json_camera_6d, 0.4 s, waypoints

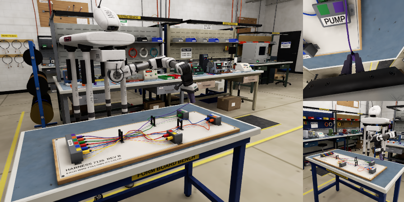R 269 -3 1302, 30 86 41, -55 -19 81, 11. Base. Camera 437, -1 -97 -25
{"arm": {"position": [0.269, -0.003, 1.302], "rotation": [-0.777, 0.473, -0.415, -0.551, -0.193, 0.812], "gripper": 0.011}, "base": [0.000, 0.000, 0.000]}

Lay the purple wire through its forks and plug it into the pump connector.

{"arm": {"position": [0.125, -0.007, 1.258], "rotation": [-0.819, 0.457, -0.348, -0.477, -0.204, 0.855], "gripper": 0.000}, "base": [0.000, 0.000, 0.000]}
